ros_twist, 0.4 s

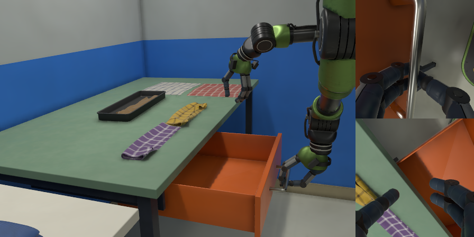R 408 -183 918, 21 0 -98, -85 49 -18, 42, tips 0 -30 145, 12 29 146, -12 29 147. L 201 19 697, 67 0 -74, -74 0 -67, 0, tips 0 2 143, 12 -4 145, -12 -3 145. Base. Camera 123 1031 1204, 37 -88 -28, -93 -37 -5

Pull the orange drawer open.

right_twist: {linear: {x: 0.000, y: 0.000, z: 0.000}, angular: {x: 0.00, y: 0.00, z: 0.00}}
right_gripper: {position: 0.042}
right_thumb: {thumb_x: 0.000, thumb_y: 0.000, thumb_z: 0.000}
right_index: {index_x: 0.000, index_y: 0.000, index_z: 0.000}
right_middle: {middle_x: 0.000, middle_y: 0.000, middle_z: 0.000}
left_twist: {linear: {x: -0.026, y: -0.002, z: 0.000}, angular: {x: 0.00, y: 0.00, z: 0.00}}
left_gripper: {position: 0.001}
left_thumb: {thumb_x: 0.000, thumb_y: 0.000, thumb_z: 0.000}
left_index: {index_x: 0.000, index_y: 0.000, index_z: 0.000}
left_middle: {middle_x: 0.000, middle_y: 0.000, middle_z: 0.000}
cmd_vel: {linear: {x: 0.000, y: 0.000}, angular: {z: 0.000}}
